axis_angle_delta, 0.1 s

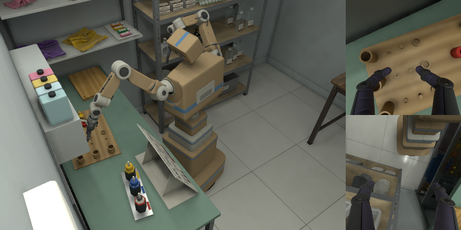R 315 -146 238, 0 0 -100, 0 100 0, 126, tips 0 -74 146, 0 74 147. L 239 719 105, 25 31 -92, 78 -63 0, 54, tips 0 36 146, 0 -35 146. Base. Camera -976 1238 1400, 50 -53 -68, -73 -68 -1

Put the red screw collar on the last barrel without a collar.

right position: -0.1 0.0 0.0; index: 0.0 0.0 0.0
left position: 5.2 -2.1 -0.6; rotation: 0.77 -0.59 -0.24 4.1; gripper: 5.4; thumb: 0.0 0.0 0.0; index: 0.0 0.0 0.0
base: 0.0 0.0 0.0
